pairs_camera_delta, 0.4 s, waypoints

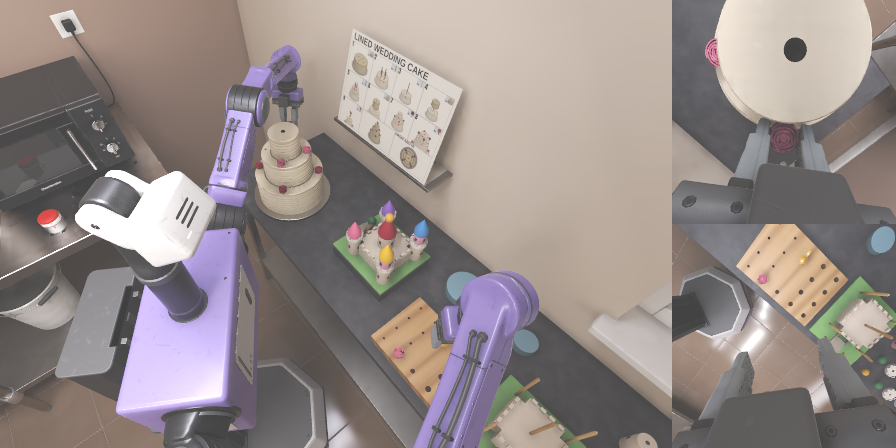R 218 207 661, 3 50 87, 100 0 -3, 67. L -163 -352 1287, -3 75 66, -97 -19 17, 29. Base. Camera 1073, -2 -61 -79

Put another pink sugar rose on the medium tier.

R: position x=+0 y=+1 z=+0 | L: position x=-1 y=+4 z=+6 rotation rx=+0.3 ry=+0.0 rz=+0.0 grip=-3
